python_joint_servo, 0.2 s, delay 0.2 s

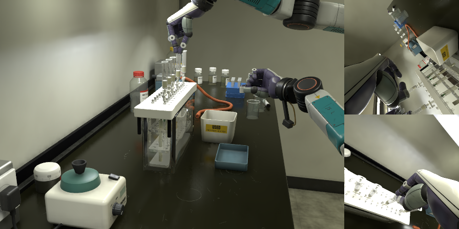R joints 98 -1 -73 43 52 -84 52, 715 20 314, 0 0 -100, 98 -20 0, 0, tips 16 44 122, 24 54 121, 6 51 123, -8 29 71, -17 31 64. L joints 39 37 -57 123 -9 -32 -32, 539 -10 205, 100 -6 0, 6 100 0, 0, tips 17 -34 104, 19 -62 105, 7 -36 87, -9 -32 78, -18 -32 70. Torso joints 473. Camera 496 1062 441, 21 -93 -29, -97 -23 1
right.servo_j([1.717, -0.009, -1.271, 0.759, 0.912, -1.468, 0.913])
right.gripper.move(0.000)
right.move_thumb(0.016, 0.044, 0.122)
right.move_index(0.024, 0.054, 0.121)
right.move_middle(0.006, 0.051, 0.123)
right.move_ring(-0.008, 0.029, 0.071)
right.move_little(-0.017, 0.031, 0.064)
left.servo_j([0.676, 0.652, -1.002, 2.150, -0.163, -0.558, -0.551])
left.gripper.move(0.000)
left.move_thumb(0.017, -0.034, 0.104)
left.move_index(0.019, -0.062, 0.105)
left.move_middle(0.007, -0.036, 0.087)
left.move_ring(-0.009, -0.032, 0.078)
left.move_little(-0.018, -0.032, 0.070)
torso.move(0.473)

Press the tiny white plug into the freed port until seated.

right.servo_j([1.704, -0.006, -1.276, 0.764, 0.911, -1.460, 0.917])
right.move_thumb(0.023, 0.084, 0.091)
right.move_index(0.018, 0.033, 0.111)
right.move_middle(0.004, 0.029, 0.108)
right.move_ring(-0.008, 0.029, 0.068)
right.move_little(-0.016, 0.031, 0.062)
left.servo_j([0.677, 0.652, -1.002, 2.147, -0.161, -0.557, -0.551])
left.move_index(0.018, -0.063, 0.105)
left.move_little(-0.018, -0.033, 0.071)
